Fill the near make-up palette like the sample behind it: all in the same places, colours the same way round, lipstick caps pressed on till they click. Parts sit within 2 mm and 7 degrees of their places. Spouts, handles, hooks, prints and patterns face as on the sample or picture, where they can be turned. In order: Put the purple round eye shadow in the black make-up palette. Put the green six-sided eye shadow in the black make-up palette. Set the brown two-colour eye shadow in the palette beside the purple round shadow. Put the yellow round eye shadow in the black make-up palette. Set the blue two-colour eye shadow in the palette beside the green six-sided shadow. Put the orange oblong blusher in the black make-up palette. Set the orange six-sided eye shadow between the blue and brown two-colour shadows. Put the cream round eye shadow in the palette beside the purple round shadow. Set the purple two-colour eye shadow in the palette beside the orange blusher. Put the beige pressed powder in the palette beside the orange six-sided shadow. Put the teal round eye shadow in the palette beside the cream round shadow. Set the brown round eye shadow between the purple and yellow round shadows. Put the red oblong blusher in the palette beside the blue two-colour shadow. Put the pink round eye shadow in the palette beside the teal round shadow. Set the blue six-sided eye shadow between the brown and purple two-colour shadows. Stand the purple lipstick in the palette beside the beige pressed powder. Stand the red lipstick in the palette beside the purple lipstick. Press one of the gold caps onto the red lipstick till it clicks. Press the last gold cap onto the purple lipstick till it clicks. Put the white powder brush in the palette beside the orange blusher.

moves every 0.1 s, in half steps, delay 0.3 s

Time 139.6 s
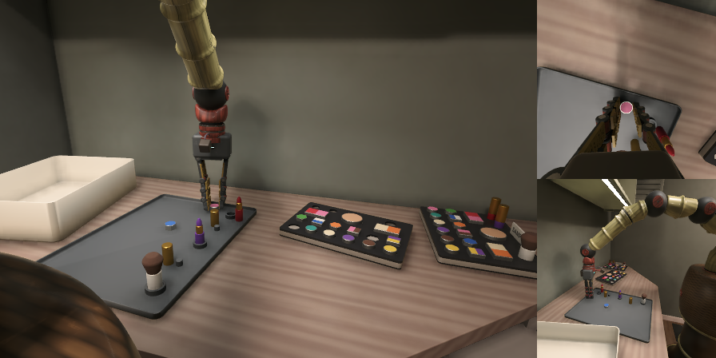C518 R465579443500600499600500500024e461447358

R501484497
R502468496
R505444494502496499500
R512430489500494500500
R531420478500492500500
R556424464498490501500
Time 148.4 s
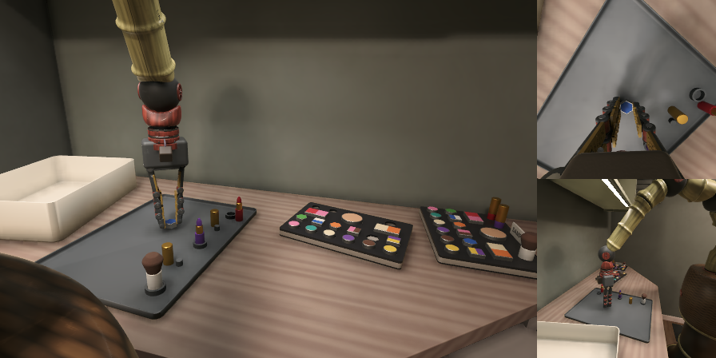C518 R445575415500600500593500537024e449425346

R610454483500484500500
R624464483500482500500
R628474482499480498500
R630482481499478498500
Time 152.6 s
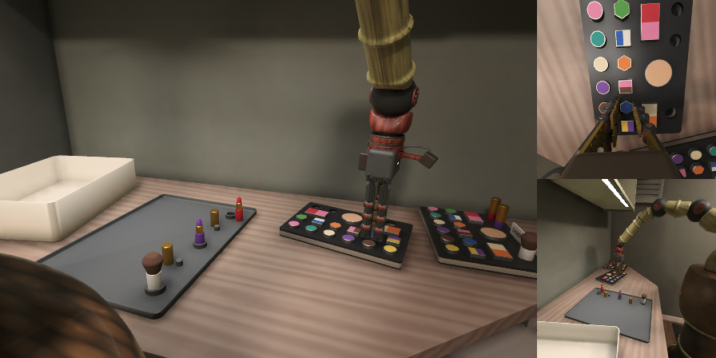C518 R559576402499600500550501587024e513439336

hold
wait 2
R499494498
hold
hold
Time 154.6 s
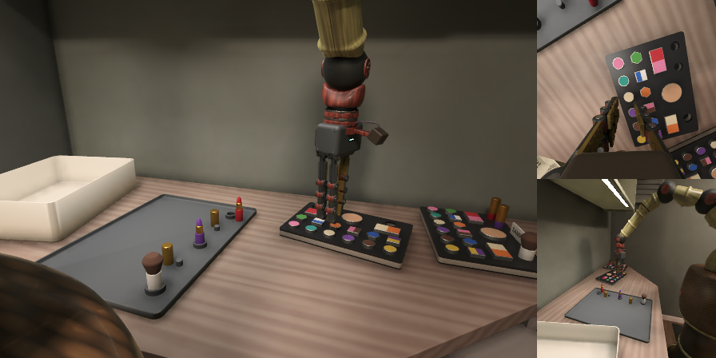C518 R528563400500600501575499566031e494418333

R364480489499544503500
R365484491499544503500
R366488492499542503500
R378496492499540503500
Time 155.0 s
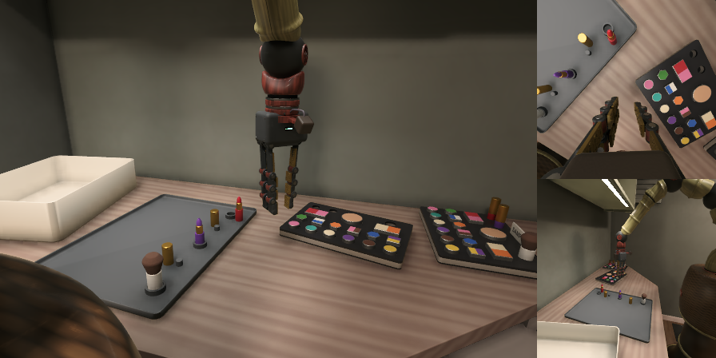C518 R500559398500600500592500540031e479410332

R392500492501536502500
R417508492501530502500
R439512493499524503500
R466514497499514503500
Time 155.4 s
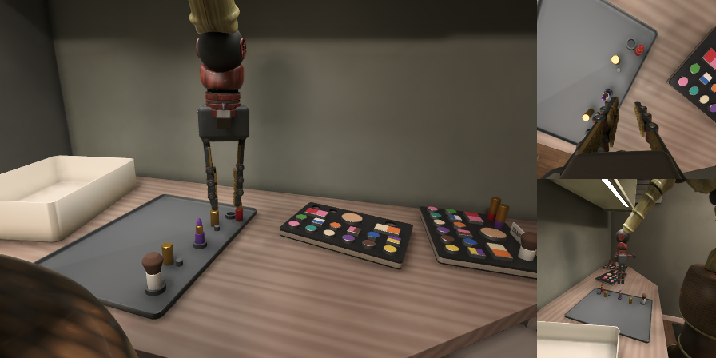C518 R474558396501600500599499512031e465406331

R486512497
R496506498
hold
hold
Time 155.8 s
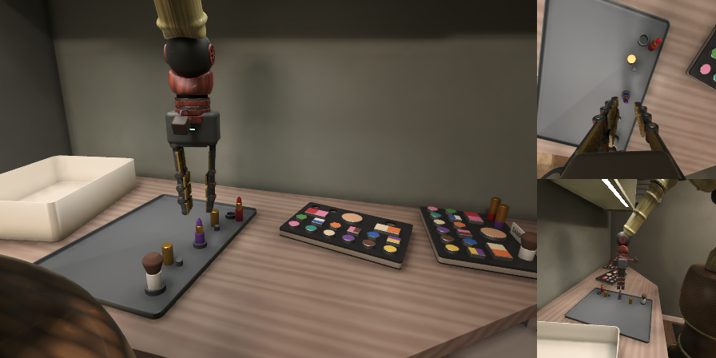C518 R465561396500600500600500501031e460408332

hold
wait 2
R506498498
hold
hold
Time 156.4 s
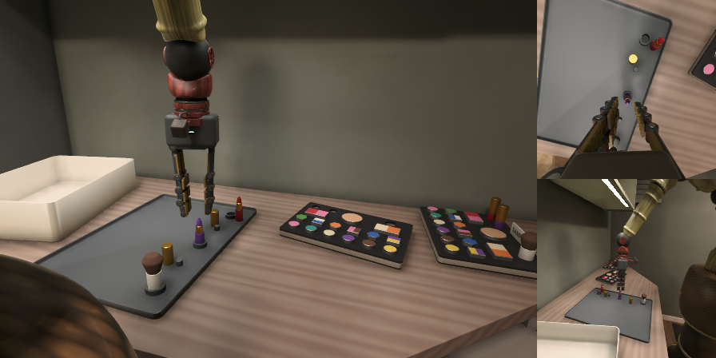C518 R465562396500600500600500501031e460408333

hold
R499514496
R501532494
R501550494
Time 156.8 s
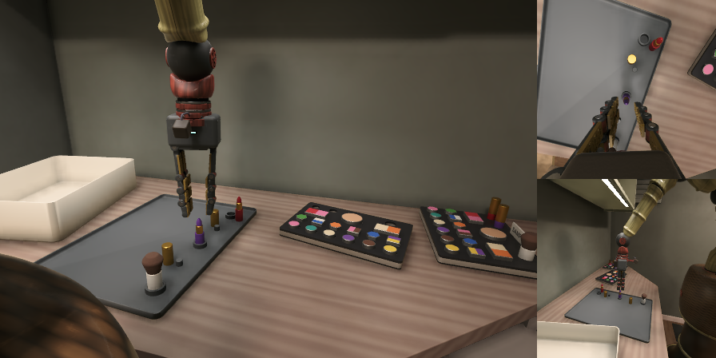C518 R466562396500600500600500501031e461408333

R502552499
R501546494
R501530497502502499479
R501514497
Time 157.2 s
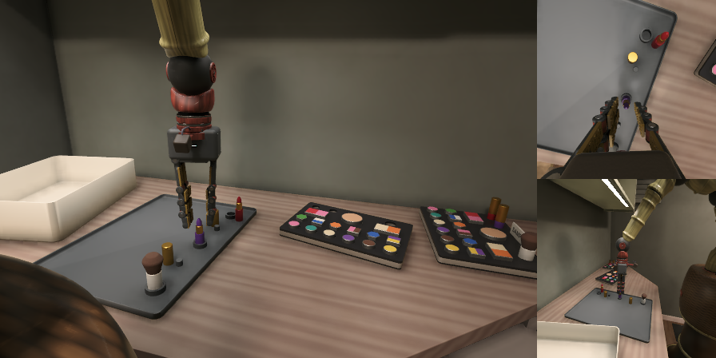C518 R466571395500600499600500501031e461414337

hold
R501498497
hold
hold
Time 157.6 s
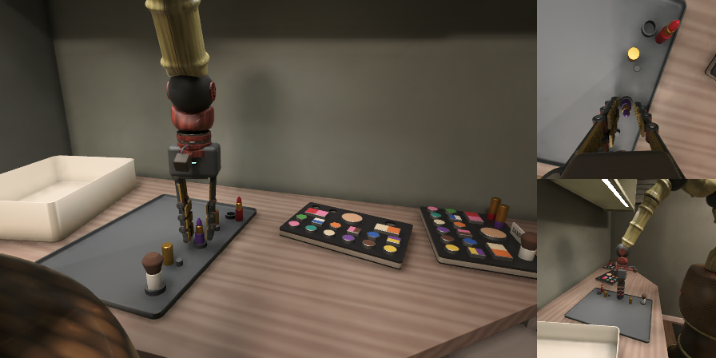C518 R466576395500600500600500500031e461417339

hold
hold
hold
R501482497
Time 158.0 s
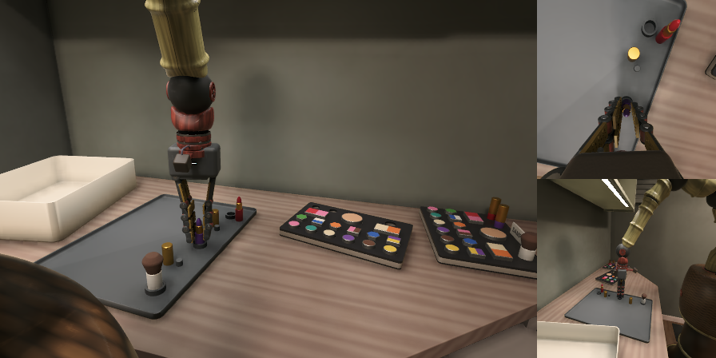C518 R466576395500600500600500500018e461417339

R504468499
R524458510500504500500
R548458520498510501500
R575464536498514501500
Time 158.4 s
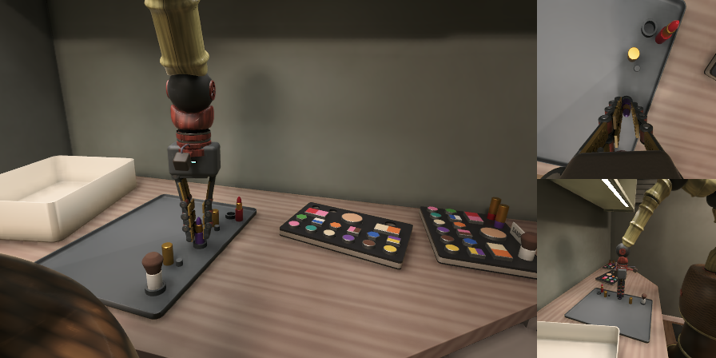C518 R466573396500600500600500500018e461415338

R595472544500516500500
R608478552502518499500
R613480556502520499500
R615482557502522499500
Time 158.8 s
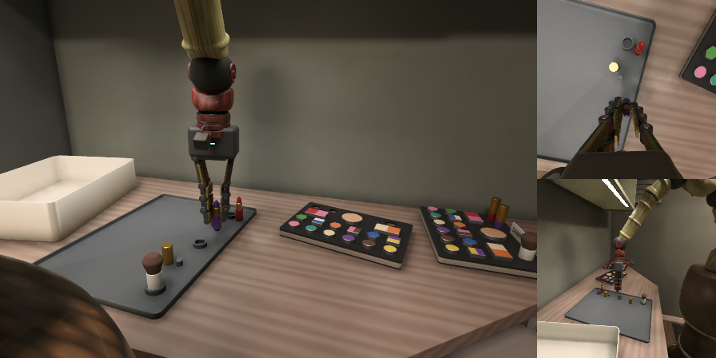C518 R479566403500600499600500491018e469415338

R616486556502522499500
R616490556502522499500
R616492556502522499500
R616496556501522497500
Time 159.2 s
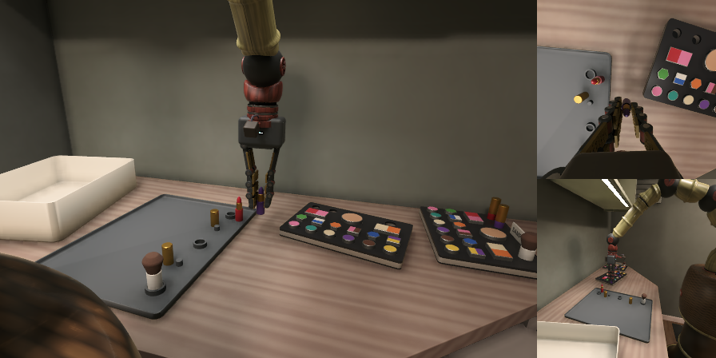C518 R503564415499600499597501476018e481422341

R613502556501522497500
R603506551502520499500
R591512544502518499500
R570516532503514498500
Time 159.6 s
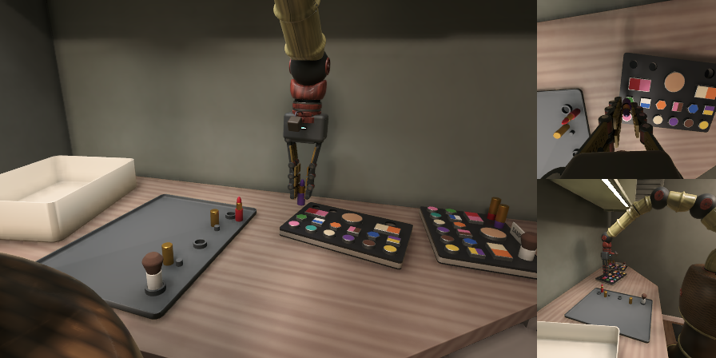C518 R526563428499600499592500461018e493437346

R549518522503512498500
R527514511
R511512502
R502506499
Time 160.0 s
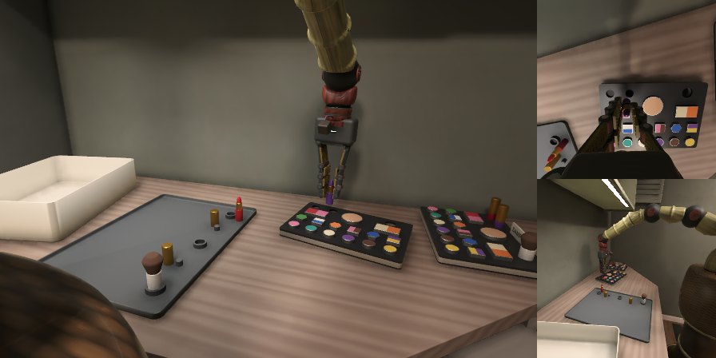C518 R542567436499600500587501451018e501452350

hold
hold
hold
hold
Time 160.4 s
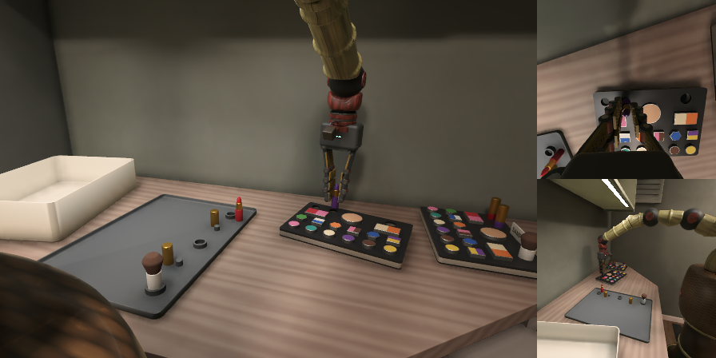C518 R544569437500600500587500451018e502455350

R499496498
R498498497
R498504497
R495508496
R495508496
R498506497
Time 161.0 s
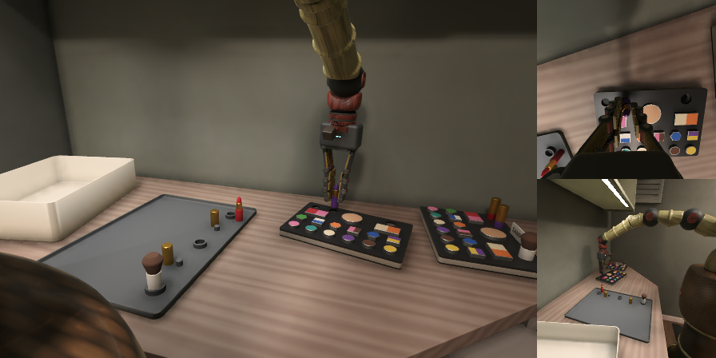C518 R544570437500600500587500451018e502456350

R499506496500502500500
R499506496
R499510496
R499512496
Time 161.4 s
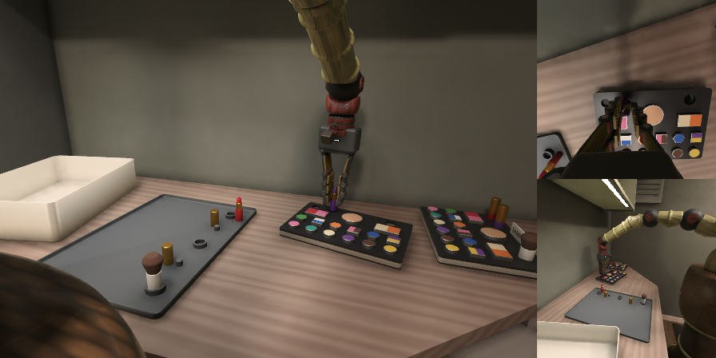C518 R543572437500600500587500451018e502458350

R501508497
R501506497
R499504496
hold
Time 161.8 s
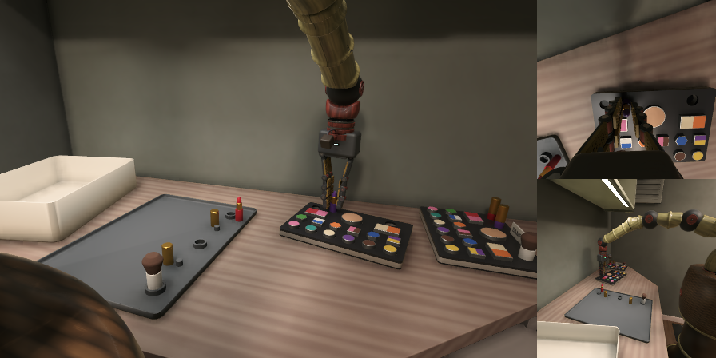C518 R543575437500600500587500450018e502459351

hold
R498496497500500500510
R498496497500500500509
hold
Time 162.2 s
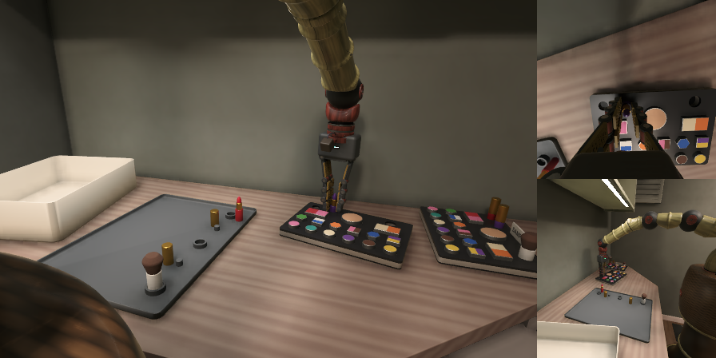C518 R543576437500600500587500450018e502460351

hold
hold
hold
R501496497
hold
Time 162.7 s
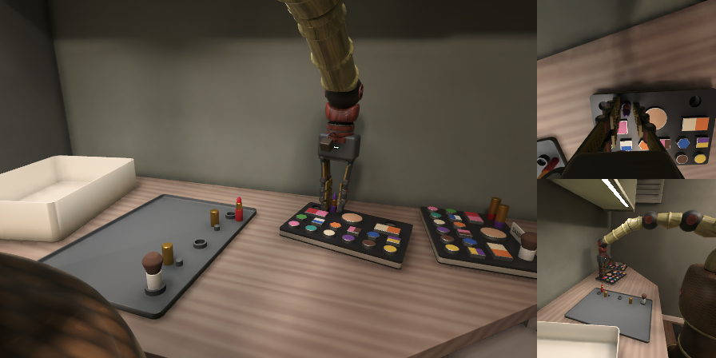C518 R543576437500600500587500450027e502460351

hold
hold
hold
hold
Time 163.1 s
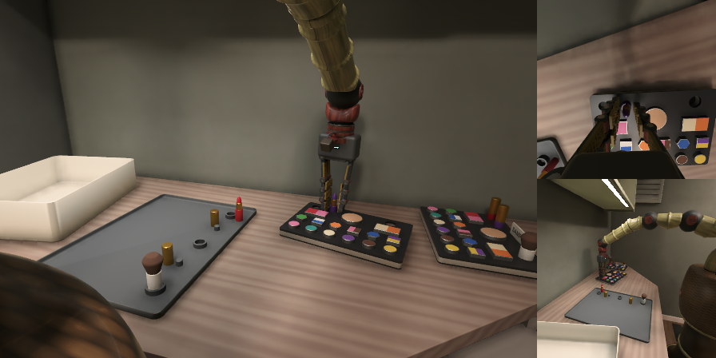C518 R543576437500600500587500450027e502461351

R497496495
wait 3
R499482496
R499466496
R498442497
R494426495500500500503
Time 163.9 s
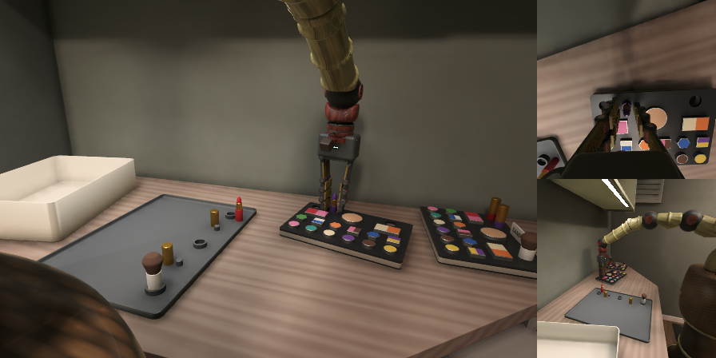C518 R543576437500600500587500450027e502459351

R481414494
R460416491
R420440487
R388466482
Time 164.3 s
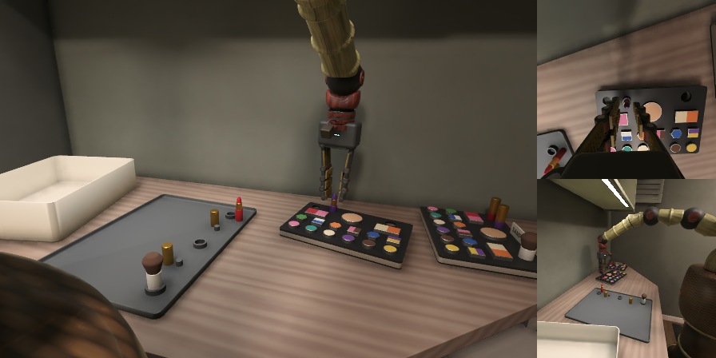C518 R542564437500600500587500450027e500448349

R370488480
R369494483
R371502482
R375508481
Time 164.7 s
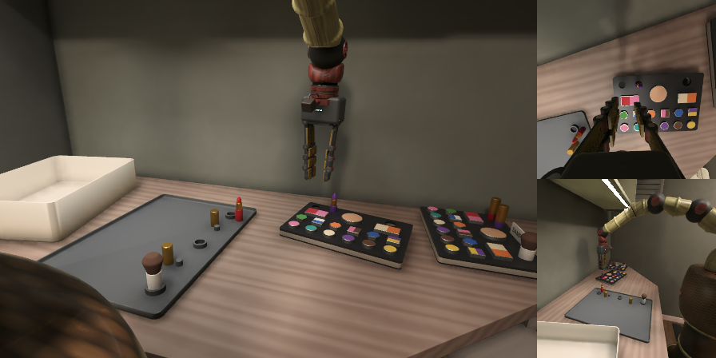C518 R525554434500600500587500450030e489432346

R387512481
R403514482
R427518485
R447520490
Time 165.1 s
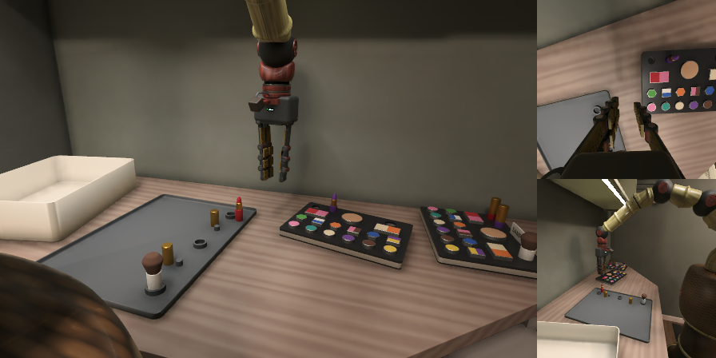C518 R498555430501600500587499450030e476425345

R471518493
R487514495
R497506495
hold
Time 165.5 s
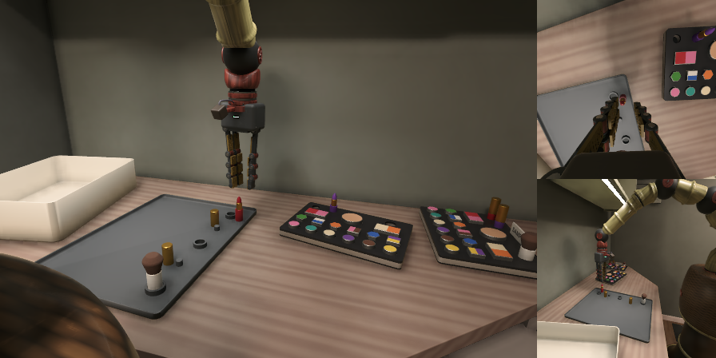C518 R484560428500600500587499450030e470425346

hold
hold
hold
hold
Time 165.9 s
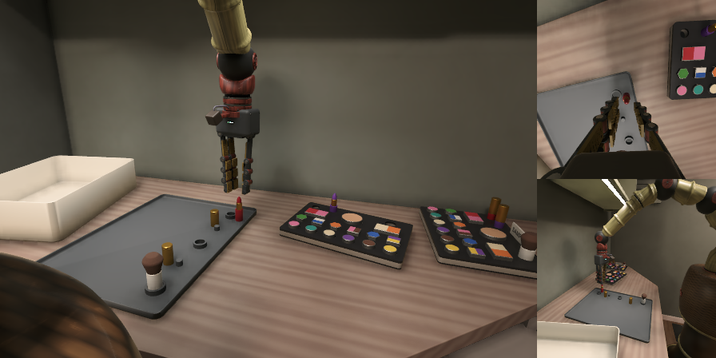C518 R483561428500600500587500450030e469425346

R503498498
R504498499
Re505504514
hold
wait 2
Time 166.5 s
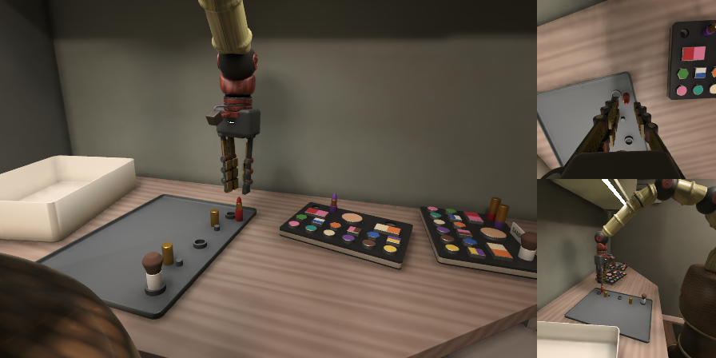C518 R483562428500600500587500450030e470425347

R501512497
R499532496
R499552496
R502554499
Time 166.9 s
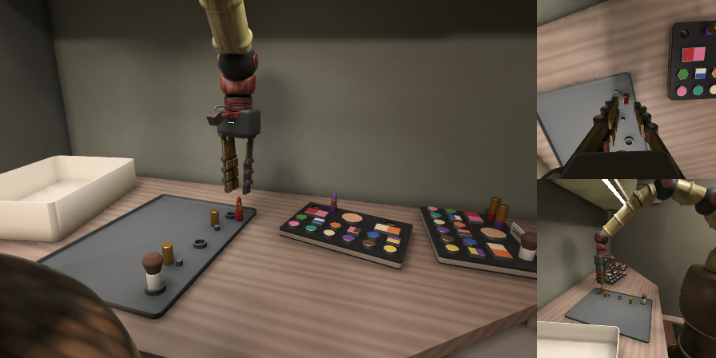C518 R483562428500600500587500450030e470426347

R502544496
R501530494501498502481
R501512497
R501504497
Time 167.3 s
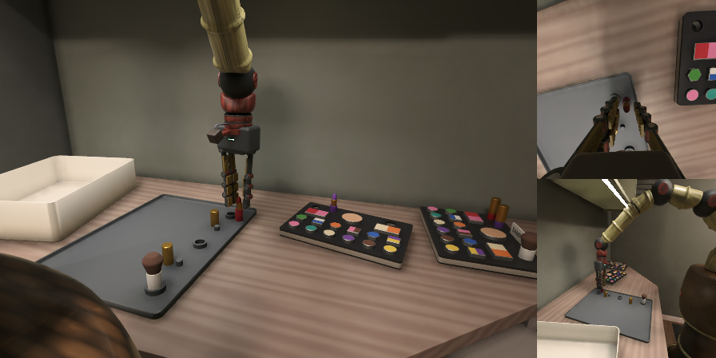C518 R483574428500600499587500450030e470433351

hold
hold
hold
hold
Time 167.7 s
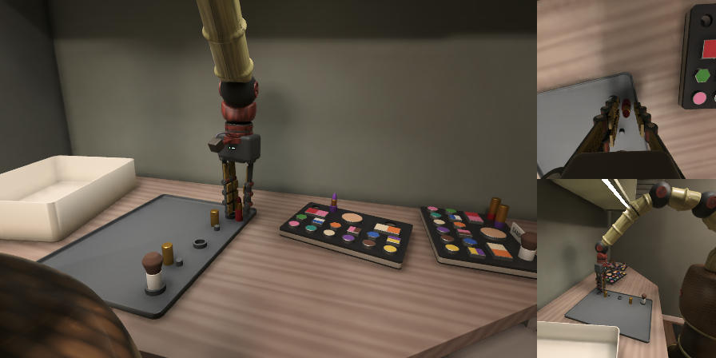C518 R483576428499600500587501451025e471435351

hold
R502496496500500500493
hold
R501496497
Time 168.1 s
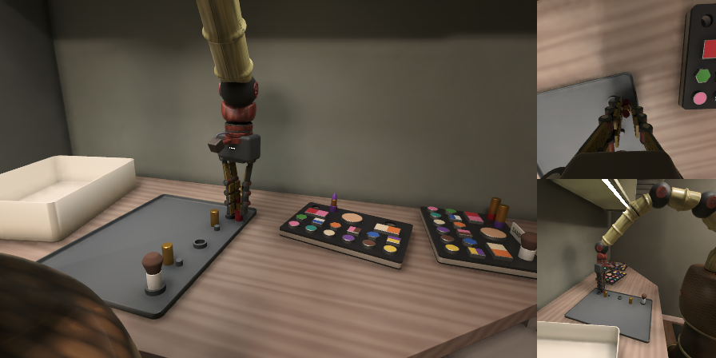C518 R483576428499600500587500451017e471435351

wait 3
R501482497
R506468498
R531458506
R558460511
R588466522
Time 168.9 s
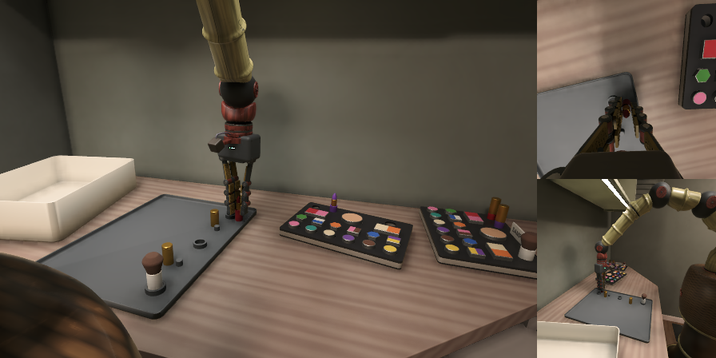C518 R483574428499600500587500451017e471433350

R610474529
R625482533
R629486533
R620492529
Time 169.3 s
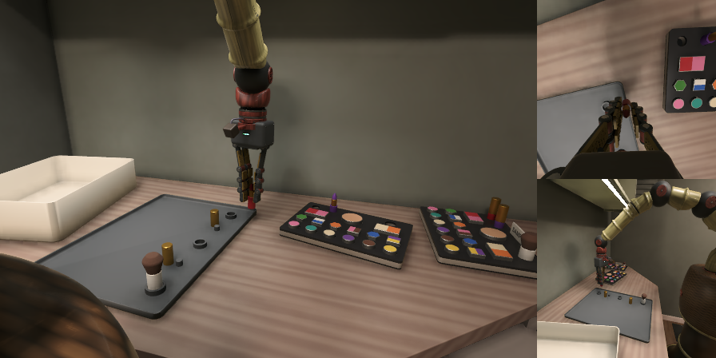C518 R496567432499600499587501451017e479435350

R605498525
R581506519
R560512512
R535514508
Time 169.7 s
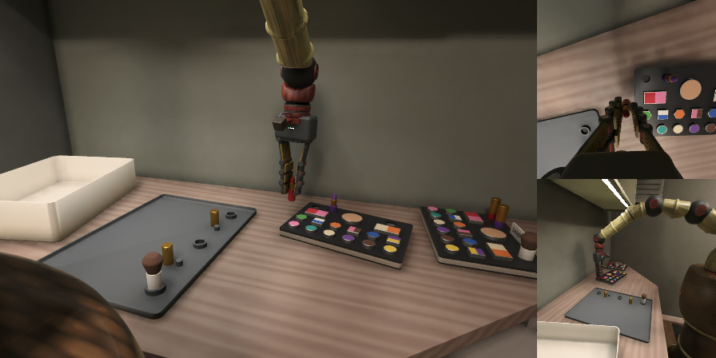C518 R522566440498600499587501451017e492448352

R516510501
R503504498
hold
R499498496
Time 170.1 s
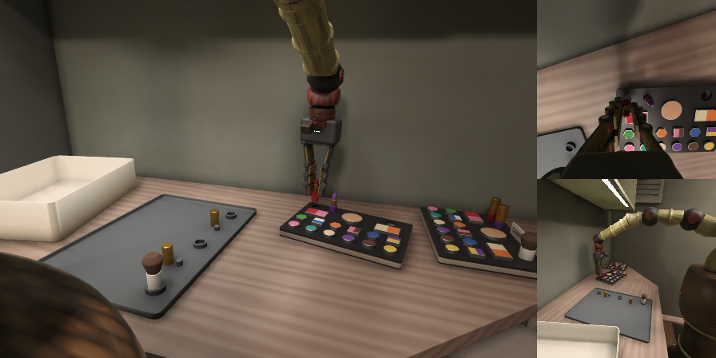C518 R533569443499600499587501451017e496457353

hold
hold
R498502497
R498506497
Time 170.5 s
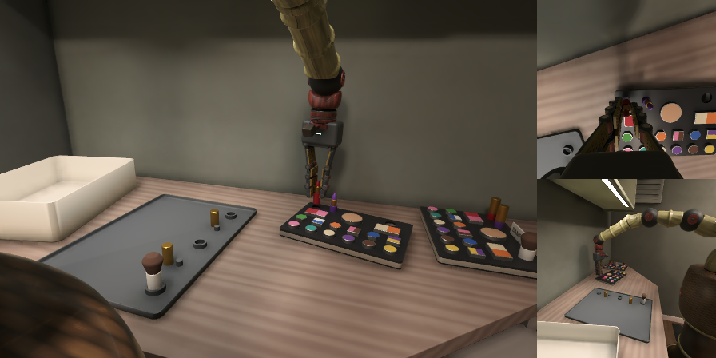C518 R533569443499600500587501451017e496457353

R498508497
R501506497502502499500
R501504497
R499506496
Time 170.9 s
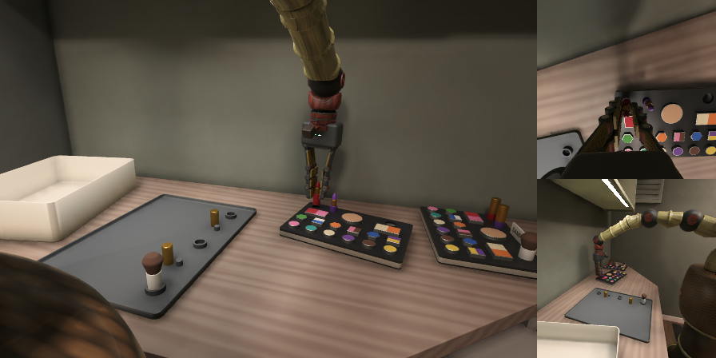C518 R533571443499600500587501451017e496459354

R501506497
R501512497
R501514497
R501510497
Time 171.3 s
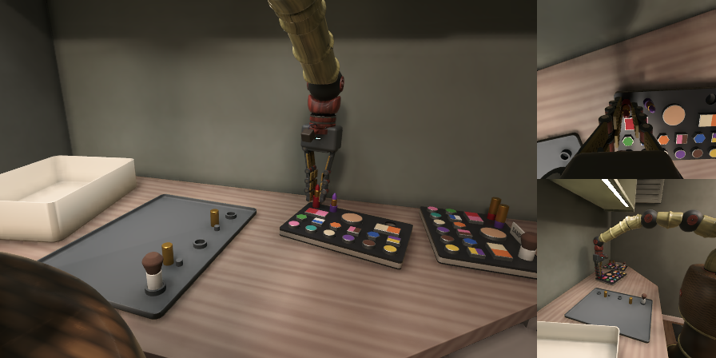C518 R533572443500600500587500450017e496460354

R501504497
R501502497
hold
hold
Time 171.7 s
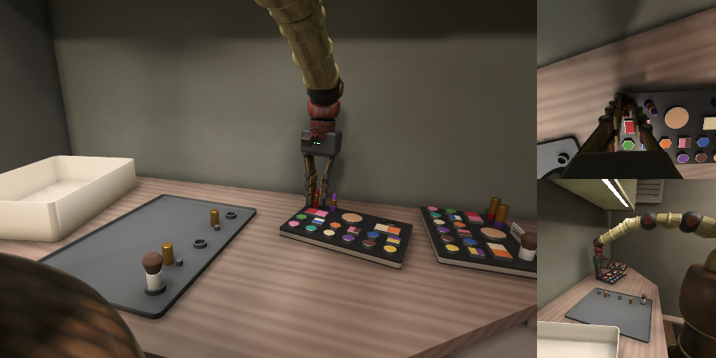C518 R533576443499600500587500450017e497462354

R501498497500500500510
hold
hold
hold
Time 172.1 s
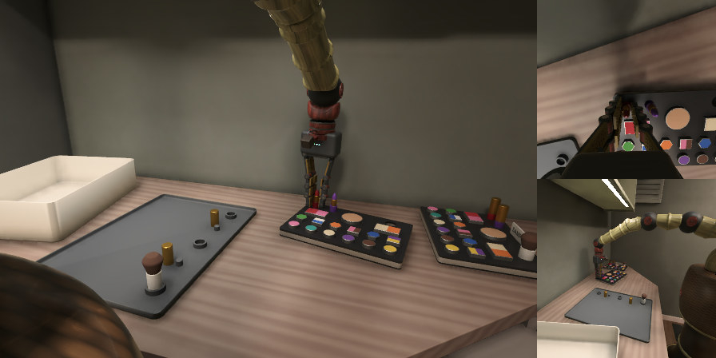C518 R533576443499600500587500450017e497463354

hold
hold
hold
hold
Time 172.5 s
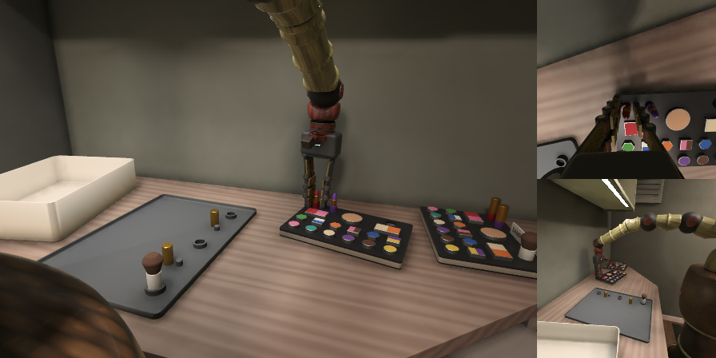C518 R533576444499600500587500450027e497463354

hold
R499496496
hold
R499486496
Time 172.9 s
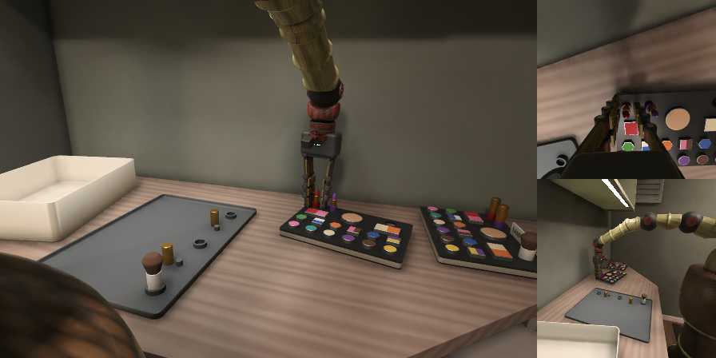C518 R533576443499600500587500450027e497463354

R499472496
R499450496
R499430496500500500504
R478418489
R444422478
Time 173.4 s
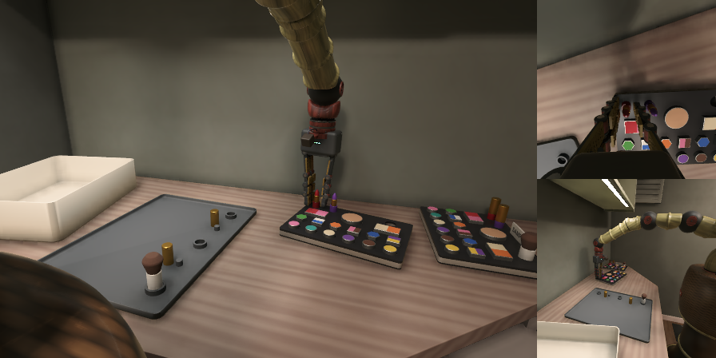C518 R533573443499600500587500450027e496459354

R407440464
R385464456
R372488452
R371500453
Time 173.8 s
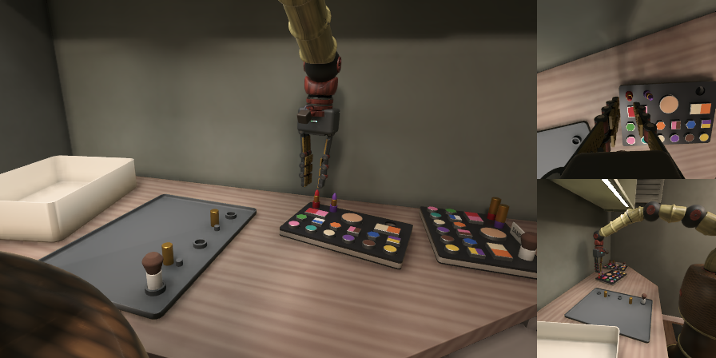C518 R526558441500600500587501450028e490440350

R372510455
R373516454
R382524455
R397526459
